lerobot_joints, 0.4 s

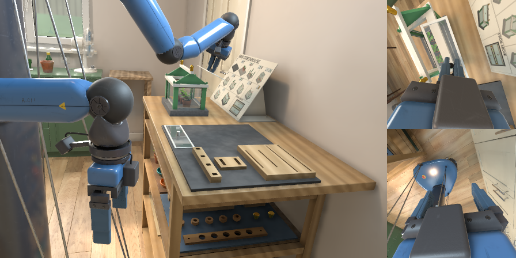R joints 7 -34 131 0 -96 -7, 225 -235 45, 0 0 -100, 0 -100 0, 94. L joints 45 32 85 -27 -109 16, 402 668 216, -23 38 -90, 90 -26 -34, 12. Torso joints 831. Base. Camera 374 -694 393, -2 94 -33, 100 5 8
{"right_j1.pos": 7.5, "right_j2.pos": -34.3, "right_j3.pos": 130.6, "right_j4.pos": 0.0, "right_j5.pos": -96.3, "right_j6.pos": -7.5, "right_grip.pos": 100, "left_j1.pos": 44.7, "left_j2.pos": 32.4, "left_j3.pos": 84.9, "left_j4.pos": -26.9, "left_j5.pos": -108.8, "left_j6.pos": 15.5, "left_grip.pos": 12, "t1.pos": 831.3, "forward.pos": 0.0, "left.pos": 0.0, "turn_left.pos": 0.0}

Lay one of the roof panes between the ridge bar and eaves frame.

{"right_j1.pos": 7.6, "right_j2.pos": -34.3, "right_j3.pos": 130.6, "right_j4.pos": 0.0, "right_j5.pos": -96.3, "right_j6.pos": -7.6, "right_grip.pos": 100, "left_j1.pos": 51.2, "left_j2.pos": 37.1, "left_j3.pos": 79.3, "left_j4.pos": -31.1, "left_j5.pos": -109.9, "left_j6.pos": 6.6, "left_grip.pos": 0, "t1.pos": 831.3, "forward.pos": 0.0, "left.pos": 0.1, "turn_left.pos": 0.0}
